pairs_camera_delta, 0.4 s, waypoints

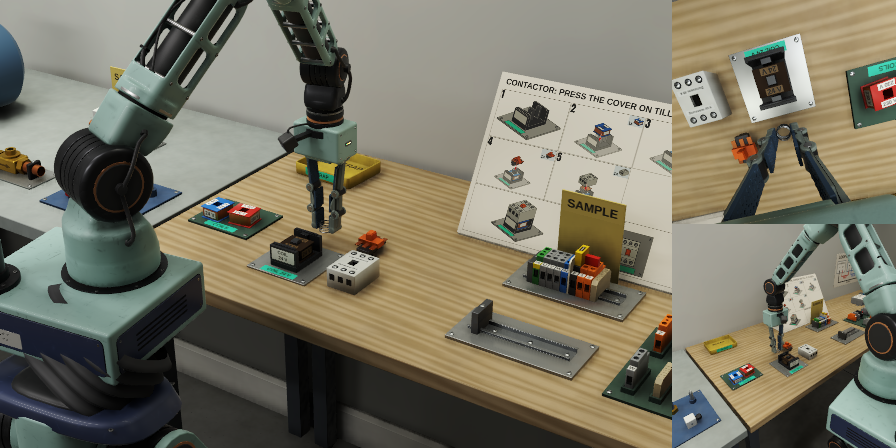R -17 -11 1979, 1 90 44, -82 -25 52, 24. Base. Camera 1713, -2 -89 -45

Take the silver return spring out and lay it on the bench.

position x=+4 y=+21 z=+17 rotation rx=+0.6 ry=-0.1 rz=-0.8 grip=-8 | base forward=+0 left=+0 turn_left=+0.0
